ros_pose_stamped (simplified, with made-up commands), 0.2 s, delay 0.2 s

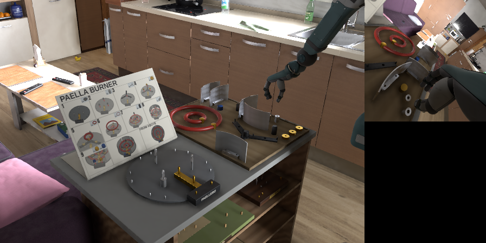R 552 11 124, 0 0 -100, 100 -1 0, 31, tips 15 24 124, 24 70 125, 7 70 125. Base. Camera -254 1258 751, 66 -59 -46, -66 -75 1
pose: {position: {x: 0.5524, y: 0.0108, z: 0.1236}, orientation: {x: 0.709, y: 0.705, z: -0.001, w: 0.000}}
gripper: {position: 0.0312}
thumb: {thumb_x: 0.0150, thumb_y: 0.0236, thumb_z: 0.1241}
index: {index_x: 0.0239, index_y: 0.0697, index_z: 0.1253}
middle: {middle_x: 0.0066, middle_y: 0.0699, middle_z: 0.1255}
base: {forward: 0.0000, left: 0.0000, turn_left: 0.000}

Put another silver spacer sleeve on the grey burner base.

pose: {position: {x: 0.5524, y: 0.0094, z: 0.1183}, orientation: {x: 0.709, y: 0.705, z: -0.002, w: 0.001}}
gripper: {position: 0.0316}
thumb: {thumb_x: 0.0148, thumb_y: 0.0235, thumb_z: 0.1241}
middle: {middle_x: 0.0066, middle_y: 0.0698, middle_z: 0.1255}
